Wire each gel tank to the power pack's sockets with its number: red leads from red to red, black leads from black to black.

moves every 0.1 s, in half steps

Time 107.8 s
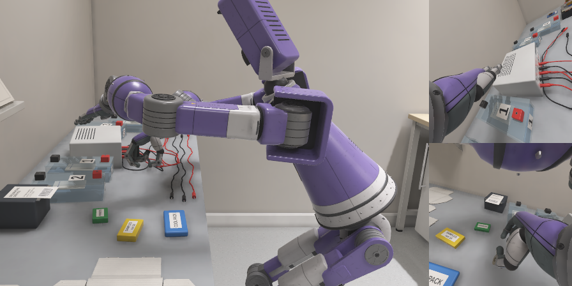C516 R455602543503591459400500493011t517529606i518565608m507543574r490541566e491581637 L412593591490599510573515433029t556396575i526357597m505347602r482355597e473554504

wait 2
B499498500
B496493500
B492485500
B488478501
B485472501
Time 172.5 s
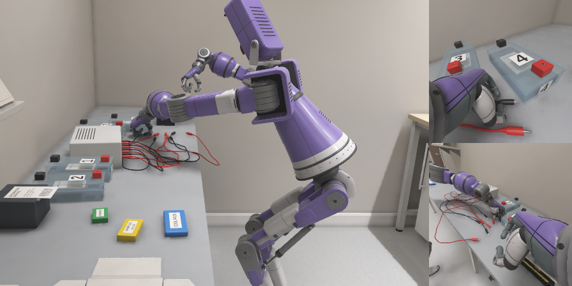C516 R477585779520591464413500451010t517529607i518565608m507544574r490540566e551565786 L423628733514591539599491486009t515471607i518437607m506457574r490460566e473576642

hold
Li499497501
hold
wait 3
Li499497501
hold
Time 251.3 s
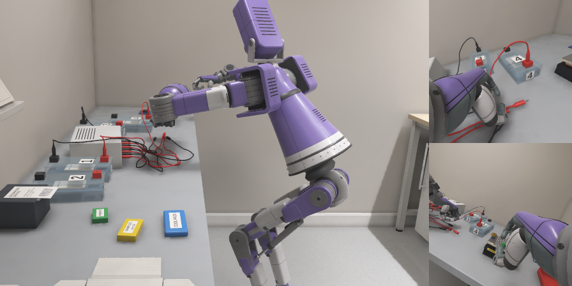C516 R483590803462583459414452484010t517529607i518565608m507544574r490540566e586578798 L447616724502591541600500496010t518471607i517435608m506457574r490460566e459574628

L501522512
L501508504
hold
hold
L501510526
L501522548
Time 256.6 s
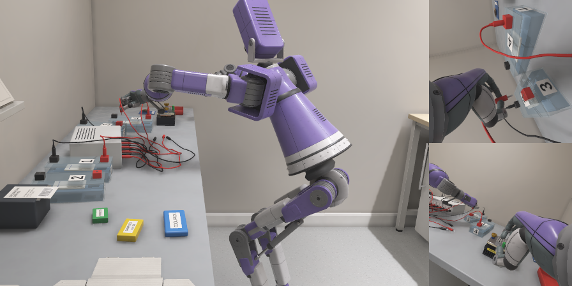C516 R483590803462583458414452484010t517529607i518565608m507544574r490540566e586578798 L399594716413543476528503404001t518465606i519444607m506455563r490457556e457549634

L492522496
hold
L500500500
hold
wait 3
L498506501499500503500
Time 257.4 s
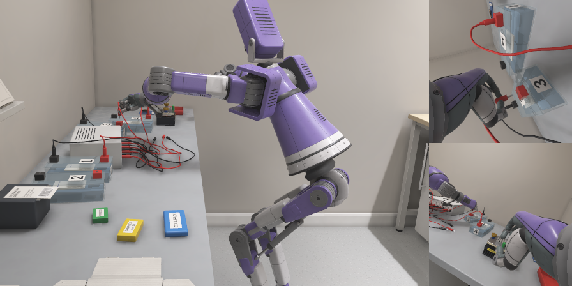C516 R483590803462583458414452484010t517529607i518565608m507544574r490540566e586578798 L397597715411540477526500403001t518465606i519444607m506455563r490457556e457551633

L498512501499502506500
L499516503
L501516502499500503500
L500516500
L500514500
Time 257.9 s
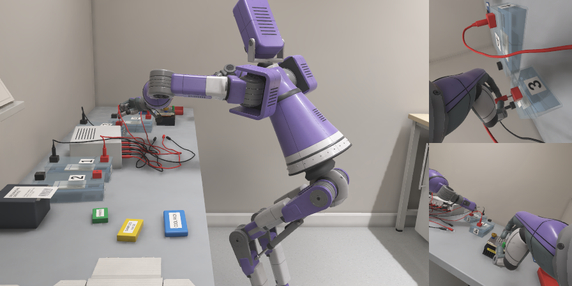C516 R483590803462583458414452484010t517529607i518565608m507544574r490540566e586578798 L397601715410537477525501403001t518465606i519444607m506455563r490457556e457554634

L500508500
hold
Lt501493497i501507497r500499500
Lt501492496i501508496
Lt502488494i502511494
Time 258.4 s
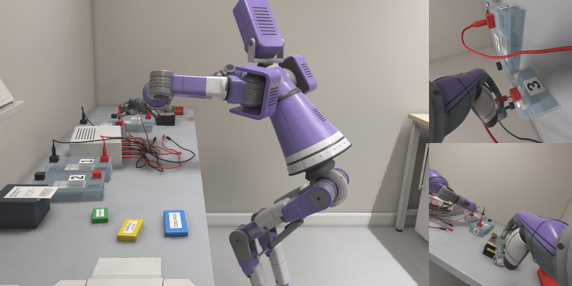C516 R483590803462583458414452484010t517529607i518565608m507544574r490540566e586578798 L397602715410537477525501403000t518465606i519444607m506455563r490457556e457554634

Lt503482489i504516489m500500501r500500501
L501504497t504478486i505520486
L501506497i505520485e501494497
L501510497t504477485i505521485m500499499r500500499
L502514499
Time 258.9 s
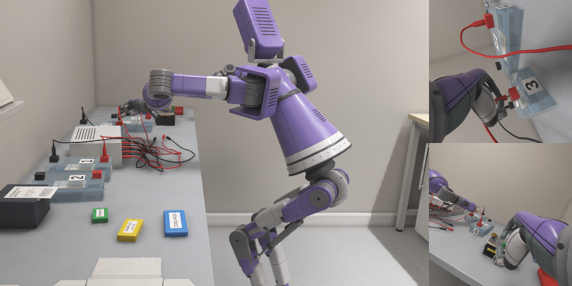C516 R483590803462583458414452484010t517529607i518565608m507544574r490540566e586578798 L397602715410537477525501403000t518464605i519444607m506455563r490457557e457554634

L502516499t503478486
L502518499
L500522500
L500524500
L502524499
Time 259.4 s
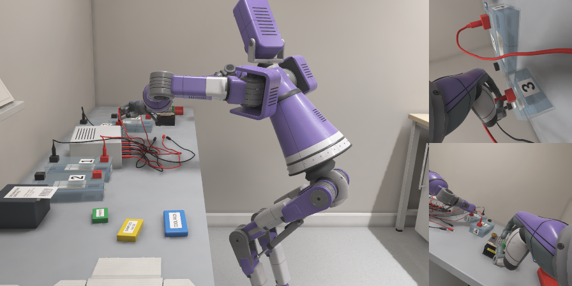C516 R484590803462583459414452484010t517529607i518565608m507544574r490540566e586578798 L397604715410536477525501403000t517464605i519444608m506454562r490457556e457555635

L502520499
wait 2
L501514497t505480487i505521485
L501510497t504484491i504517489
L502504499t504488494i503514492m500500499r500500499
L502502499t503493497i502509495
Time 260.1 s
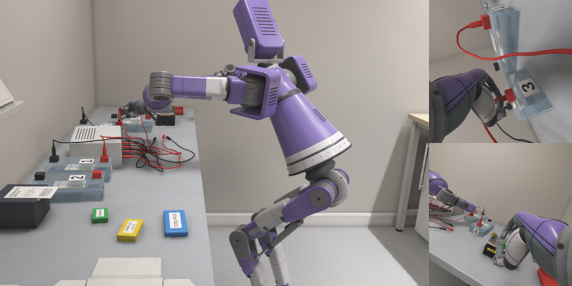C516 R484590803462583458414452484010t517529607i518565608m507544574r490540566e586578798 L397604715410537477525501403000t517464606i519444608m506454562r490457555e457555635

L499500498t502495498i501507496
L499500498t502496498i501506497
Lt501497499i501505498m500500501r500500501
L499500498t501498499i501504498m500501502
Lm500501503r500501502
Lt500498499m500501503r500501503
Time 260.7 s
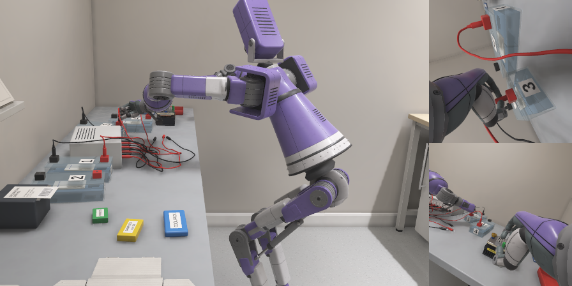C516 R483590803462583458414452484010t517529607i518565608m507544574r490540566e586578798 L397604715410537477525501403001t519465606i519443608m506455563r490457556e457555635

Lt500499500i500503499r500501502
Li500501500m500500499r500500499
Lt500501500i500499500r500499498
Lt500501500i500499500
L499502498t500502500i500498500
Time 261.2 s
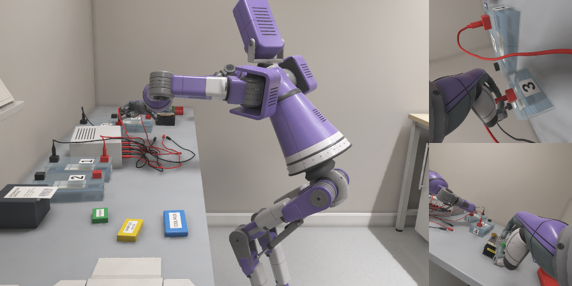C516 R483590803462583458414452484010t517529607i518565608m507544574r490540566e586578798 L397604715410537477525501403002t518466606i518442609m506456564r490457556e457555635

Lt500503500i500498500
L504498499t500506500i499493499m500500501r500501501
L525480505502498499500t500504500i499493499m500501505r500501505
L546462510503496498500i499495499m500500506r500503507e501478502
L553456510513490494500t499500500i500499500m500500506r500502507e501476502
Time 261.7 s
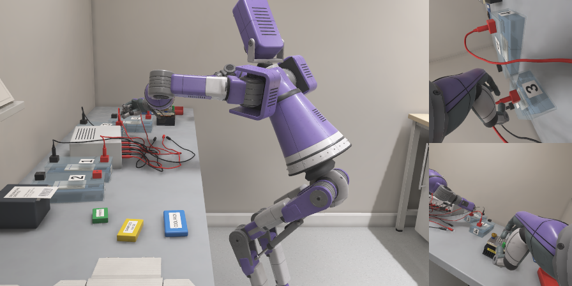C516 R483590803462583458414452484010t517529607i518565608m507544574r490540566e586578798 L402601716411538476527502404011t518471606i517434608m506456568r490458560e457553634

L549460508524482489500i500501500m500500506r500501505e501484504
L538466503527478487500r500500503e501490504
L534466501529476485500m500500503r500500502e501490504
L535472498527478487500
L535474495527476487500
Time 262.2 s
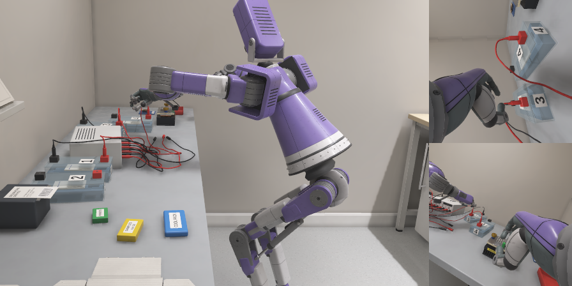C516 R483590803462583458414452484010t517529607i518565608m507544574r490540566e586578798 L413592716421554472544519412010t517471606i517435608m506456574r490460566e457550636

L535476495529476485500
L537480494528478484500
L539484493526478485500
L539488490527476487500e500496507
L542494491527476487500
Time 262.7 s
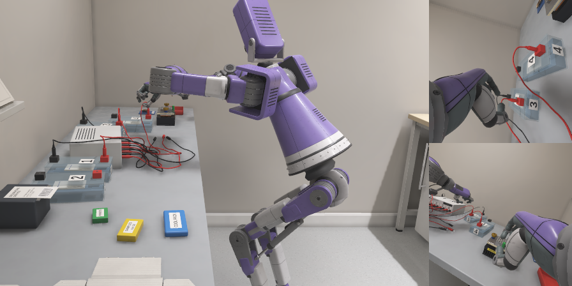C516 R483590803462583458414452484010t517529607i518565608m507544574r490540566e586578798 L424588714435571473565532431010t517471606i517435608m506456574r490460566e457550636

L539498490527478487500
L539502490527478487500
L539504490529476485500
L539508490527478487500
L539512490527478487500
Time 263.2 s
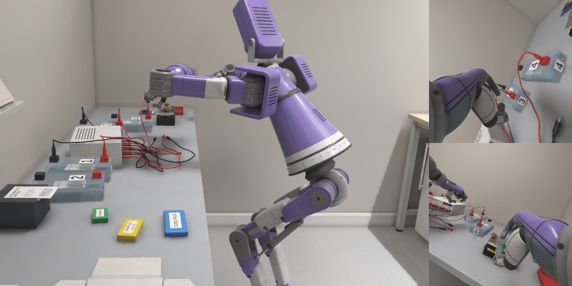C516 R483590803462583458414452484010t517529607i518565608m507544574r490540566e586578798 L435589712450584481581537454010t517471606i517435608m506456574r490460566e457554637

L539516490527476487500
L539518490528476484500e498518501
L537518490528478484500e500512500
L534520489527478487500e500500500
L532524490527478487500e501490502
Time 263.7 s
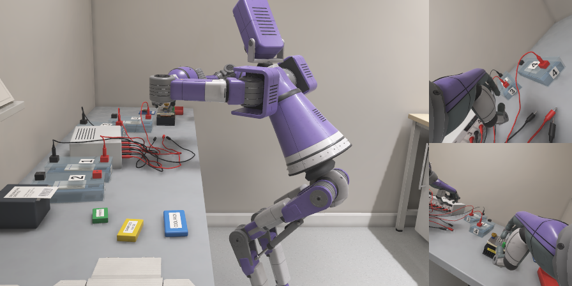C516 R483590803462583458414452484010t517529607i518565608m507544574r490540566e586578798 L445594710465593495592534481010t517471606i517435608m506456574r490460566e456558638

L532526490527478487500e501484497
L532530490528476484500e501486497
L529530490529476485500e502486499
L528534491529478485500e501488494
L524534493527478487500e501488497
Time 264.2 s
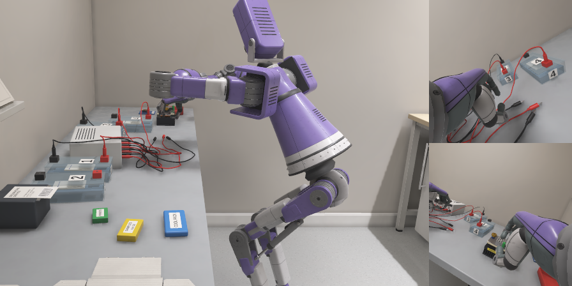C516 R483590803462583458414452484010t517529607i518565608m507544574r490540566e586578798 L454602708476596513597523508010t517471606i517435608m506456574r490460566e457554637

L523536494526478485500e501496497
L521538495528478484500e499516488
L518544495529476485500e499534488
L516548499527478487500
L511548505519484489500
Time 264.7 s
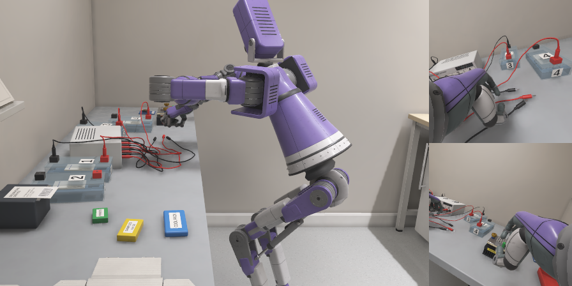C516 R483590803462583458414452484010t517529607i518565608m507544574r490540566e586578798 L459612707484593533595505532010t517471606i517435608m506456574r490460566e457559635

L502542511513490494500
L498526508
L499510503
hold
L500500500
L498502504500502500500
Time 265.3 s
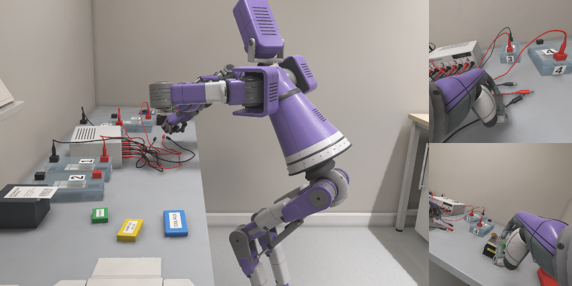C516 R483590803462583459414452484010t517529607i518565608m507544574r490540566e586578798 L460618709485591538593501536010t517471606i517435608m506456574r490460566e457564635

L486510522500508500500
L476520540499514498500e499500513
L475532546499516498500e498506516
L480540538502514499500e501512516
L490540521502508499500
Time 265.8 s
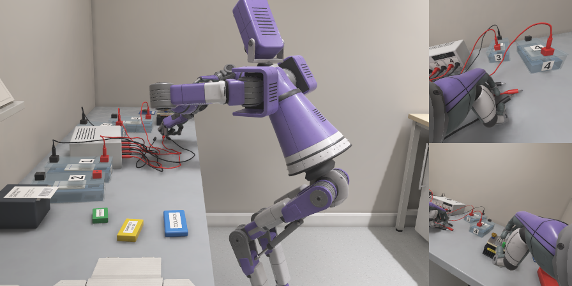C516 R483590804462583458414452484010t517529607i518565608m507544574r490540566e586578798 L455625718490592538597500526010t517471606i517435608m506456574r490460566e457566638

L497532509
L499518503
hold
L500502500
hold
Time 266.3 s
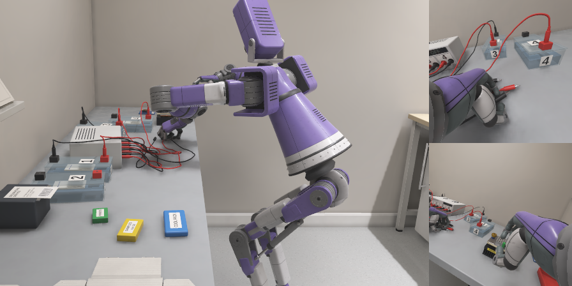C516 R483590803462583459414452484010t517529607i518565608m507544574r490540566e586578798 L455629719490592539597500525010t517471606i518435607m506456574r490460566e457568639

Lt500497500i500502500
Lt500495500i500505500
hold
Li500505500
Li500505500
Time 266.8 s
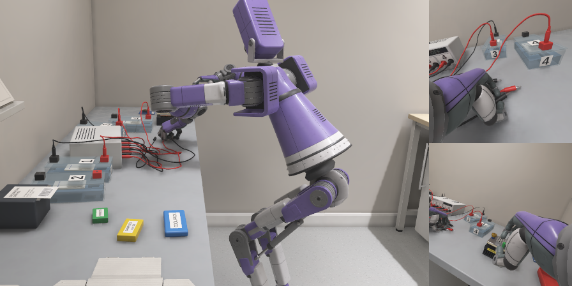C516 R483590803462583458414452484010t517529607i518565608m507544574r490540566e586578798 L455629719490591539597500525004t517467606i518439608m506456574r490460566e457568639

Lt500499500
Lt500501500i500500501
Lt501496498i501505498m500500499r500500499
L500498500500502500500t501490495i502510495m500500497r500500497
L497476502497504502500t502486493i503514492
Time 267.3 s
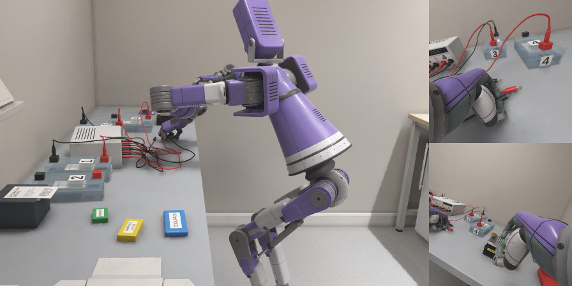C516 R483590803462583458414452484010t517529607i518565608m507544574r490540566e586578798 L455628719490591539597500525001t518465606i519443607m507456573r490460565e457568639

L493450504493508507500m500500497r500500497
L490434509486516514500m500500497r500500497
L485434510482522520500m500500497e498448511
L482436512478526522500m500500497r500500497e499442513
L480442513478526522500m500500497r500499497
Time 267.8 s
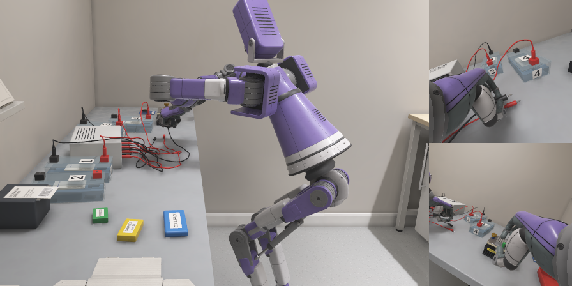C516 R483590803462583458414452484010t517529607i518565608m507544574r490540566e586578798 L452615720484594531599513511000t517464605i519443607m507456568r490460561e456557641

L480446513478526522500
L478444515478526522500m500500497r500499498
L476448514478526522500
L474448515478526522500m500499498r500499498e507456503
L472450516480526521500e507458500
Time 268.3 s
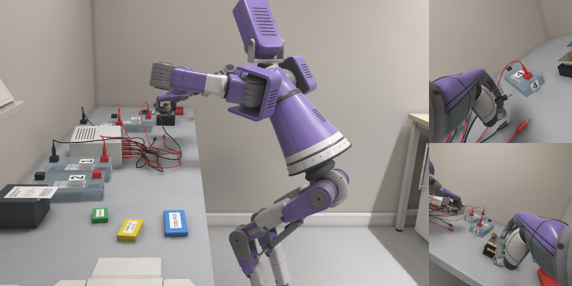C516 R483590803462583459414452484010t517529607i518565608m507544574r490540566e586578798 L445600724470594516592533481000t517464605i519443607m507456564r490458557e457546642

L471450517480526521500e507462496
L471456517478526522500e506468494
L466456518478526522500e507470496
L463460520478526522500e507474500
L460462522481526522500e507474496
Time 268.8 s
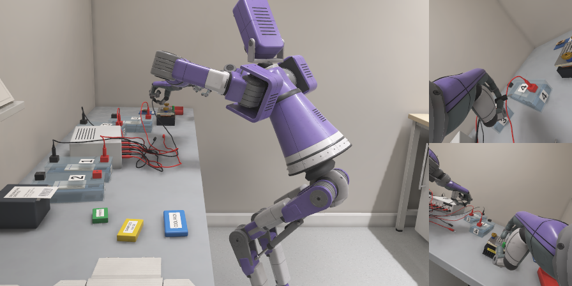C516 R483590803462583458414452484010t517529607i518565608m507544574r490540566e586578798 L437588728456590508579543456000t518464605i519443607m507455563r490458556e459537641

L458470524480526521500
L455472523478526522500
L452478522478526522500
L452482525481526522500
L450490526480526521500
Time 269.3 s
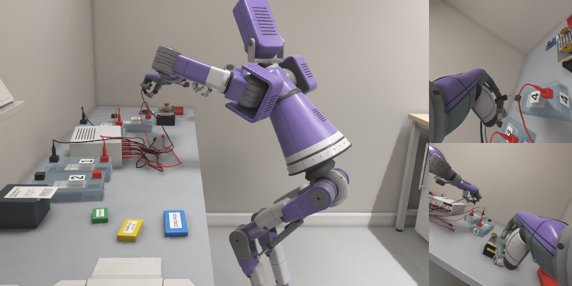C516 R483590803462583459414452484010t517529607i518565608m507544574r490540566e586578798 L425581734441580504557545431000t518464605i519443607m507455563r490458556e460534642

L449494525478528522500e502494511
L449498525478528522500e502494511
L449500525481526522500e500502514
L449506525480526521500e498508516
L449510525478526522500e499508520
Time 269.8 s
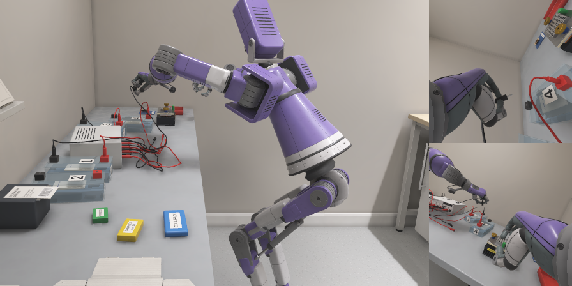C516 R483590803462583459414452484010t517529607i518565608m507544574r490540566e586578798 L411579741427568506529539412000t518464605i519443607m507455563r490458556e460534645

L448514523478526522500e498510523
L450518522480526521500e498514526
L450522522480526521500e498518526
L451524524481528522500e498524526
L452528522480528523500e497530531
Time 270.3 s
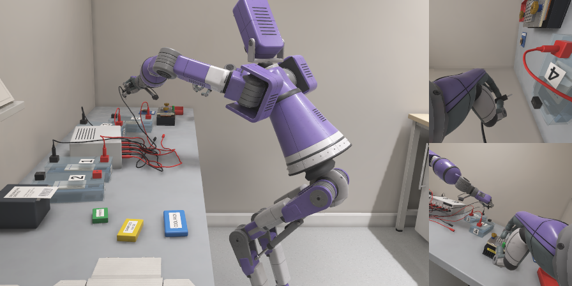C516 R483590803462583459414452484010t517529607i518565608m507544574r490540566e586578798 L395584748416552514497522402000t518464605i519443607m507455563r490458556e460538652

L456534520478526522500e497538531
L456540520480524521500
L461546517482524520500
L472550512486518514500
L483544507491510508500
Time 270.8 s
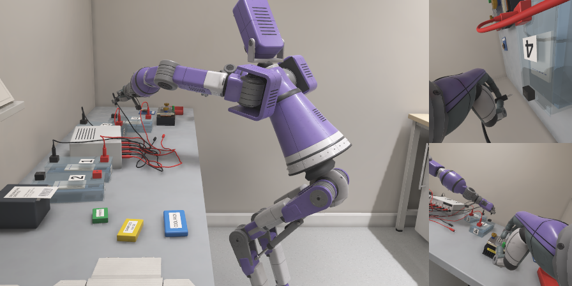C516 R483590803462583459414452484010t517529607i518565608m507544574r490540566e586578798 L385594753412541524475502403000t518464605i519443607m507455563r490458556e460550660

L493526504
L498508501
hold
hold
hold
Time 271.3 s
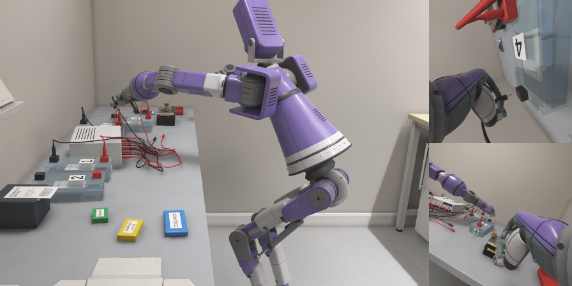C516 R483590803462583459414452484010t517529607i518565608m507544574r490540566e586578798 L384598754412540525473501404000t518464605i519443607m507455563r490458556e460554661

hold
L501504497500500507500
L499508496501500512500
L499508496501500512500
L499506498501500509500
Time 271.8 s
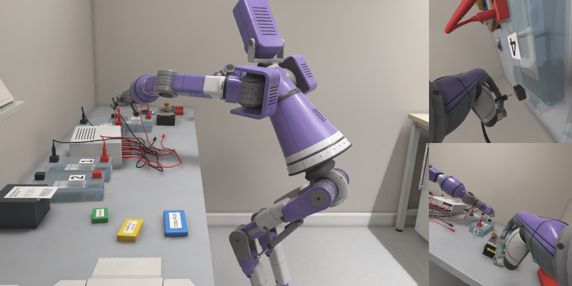C516 R483590803462583458414452484010t517529607i518565608m507544574r490540566e586578798 L384599753409534525473499404000t518464605i519443607m507455563r490458556e459557659

L500508500
L500510500499500503500
L499508498
L500510500
L500510500
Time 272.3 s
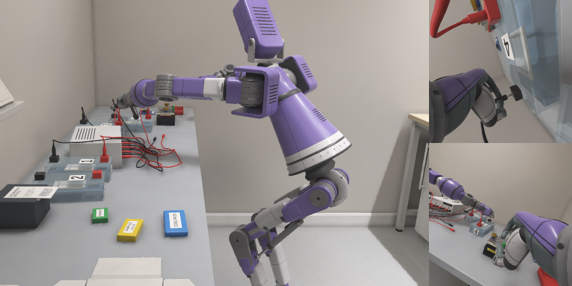C516 R483590803462583458414452484010t517529607i518565608m507544574r490540566e586578798 L384600753409532525473499404000t518464605i519443607m507455563r490458556e459561658

L500508500
hold
L500504500
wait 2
Lt502486492i503515491r500499500
L500504500t503480487i505520485
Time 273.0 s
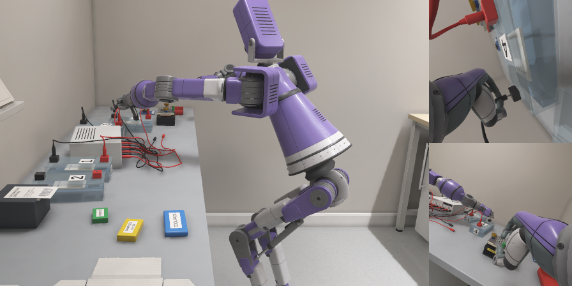C516 R483590803462583459414452484010t517529607i518565608m507544574r490540566e586578798 L384601753409532525473499404000t518464605i519443607m507455563r490457556e459562658

L500506500t503479486i505521484m500500499
L500510500t503478486i505522484
L500514500
L500518500
L499518498
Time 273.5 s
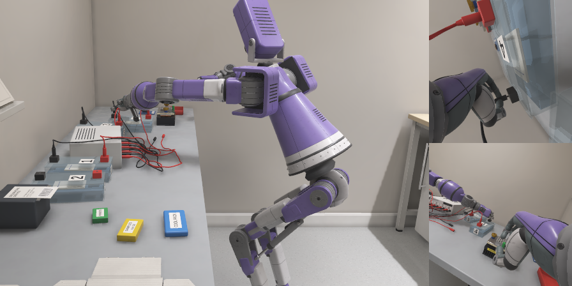C516 R484590803462583459414452484010t517529607i518565608m507544574r490540566e586578798 L384603753409532525473499404000t516463606i518443608m507455563r490457556e459563659

L499520498
L499524498
L499526498
hold
hold
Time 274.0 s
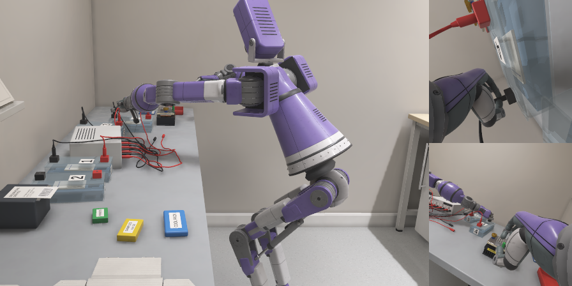C516 R484590803462583459414452484010t517529607i518565608m507544574r490540566e586578798 L384604753408531525473499404000t515463605i518443608m507455563r490457556e459566659

hold
hold
L499520498
L500522500
hold
L500522500
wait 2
L500518500t506482489i504519486
L500512500t504486492i503515490m500499499r500500499
L500508500t504491495i503511494
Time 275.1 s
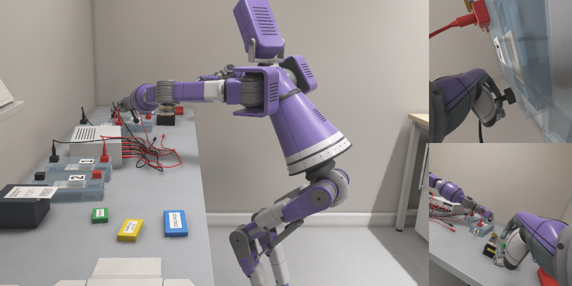C516 R484590803462583459414452484010t517529607i518565608m507544574r490540566e586578798 L384604753408532525473499404000t515463605i519443608m507455562r490457556e459565659

L500504500t503494497i501508496
L500504500t502496498i499507496
L502504499t501497499i496506496m500501501
Lt502497499i500505497r500500501
Lt502498500i501504498m500501502r500500502
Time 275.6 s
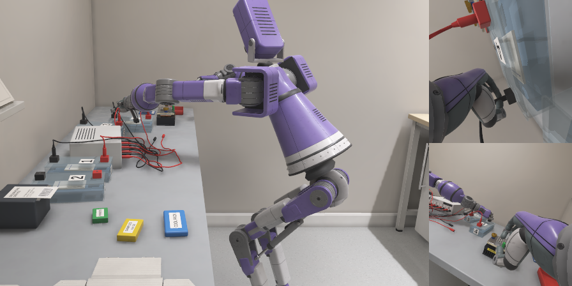C516 R483590803462583458414452484010t517529607i518565608m507544574r490540566e586578798 L384605753409532525473499404000t516464605i519443608m507455562r490457555e459565659

Li500503498m500501503r500501503
Lt501498500r500501503
Lt501499500i500502499
Lt500499500i500501500m500500499r500500499
Lt500501500i501500500m500499498r500499498
Li500499500
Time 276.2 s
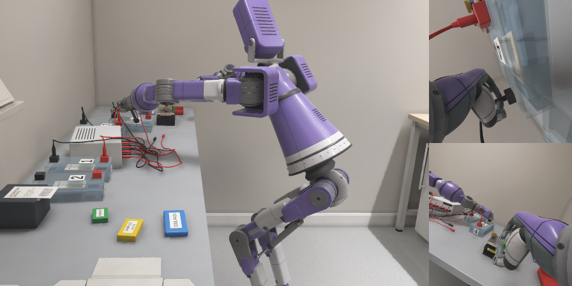C516 R483590803462583459414452484010t517529607i518565608m507544574r490540566e586578798 L384604753409532525473499404002t516466606i519442609m507455564r490457557e459564659

Lt500502500i500498500
Lt500503501i500497500
L502498499t500506501i499493499m500501502r500501501
L523480494502498499500m500501505r500502505
L544460487504494495500t501502499m500502507r500501505
L553450481511488488500t501500500i500499500m500501507r500501505
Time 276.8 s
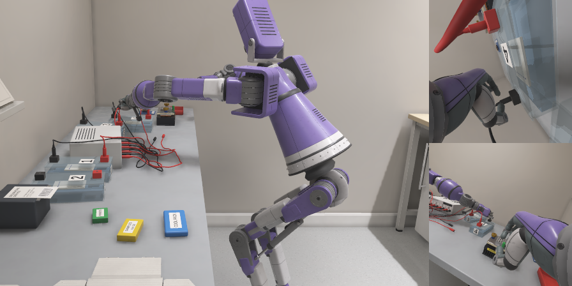C516 R483590804462583458414452484010t517529607i518565608m507544574r490540566e586578798 L388600752408533524475500403011t516472607i518435608m507457568r490459560e458559655

L545452481518480480500t501499500m500500506r500501505
L538456484522476478500e499458477
L532456486522476478500r500501503e501464480
L529460485520476479500
L529458485522476478500
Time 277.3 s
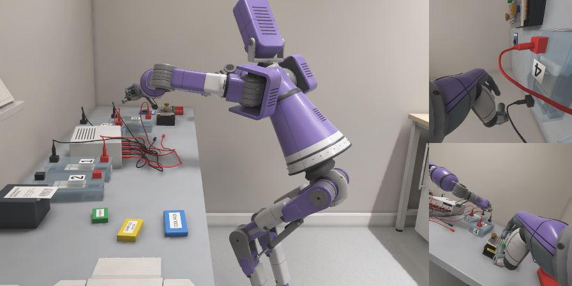C516 R483590804462583458414452484010t517529607i518565608m507544574r490540566e586577798 L397590747412544514494519402010t517471607i518435608m507457574r490460565e457549647

L529462483522476478500
L528462481522476478500
L532464479522476478500
L533468478521476481500
L536472475521476481500m500500501e503484486
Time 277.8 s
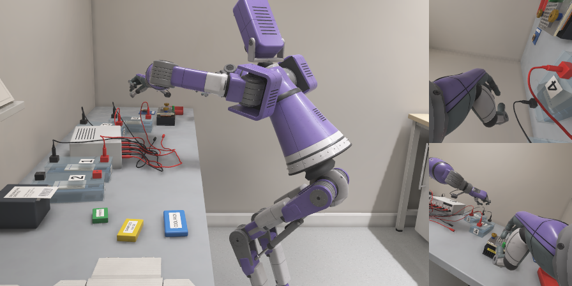C516 R483590803462583458414452484010t517529607i518565608m507544574r490540566e586577798 L406581742420560506520536409010t517471607i518435608m507457574r490460566e457546643

L537478473522476478500
L539484472522476478500
L540490473520476479500
L540498470520474479500
L539504472522476478500
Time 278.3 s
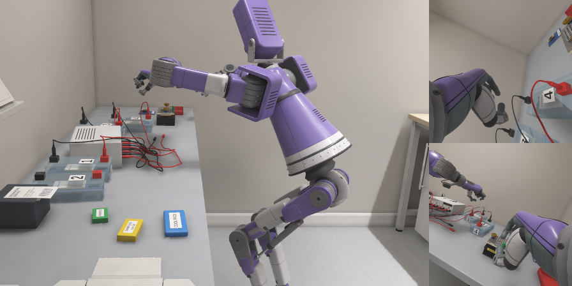C516 R483590803462583458414452484010t517529607i518565608m507544574r490540566e586578798 L417577734433574502549547426010t517471607i518435608m507457574r490460566e458545639

L539508472522476478500e501500490
L539512472522476478500
L537516473520476479500
L536522471520474477500
L533526473522474478500
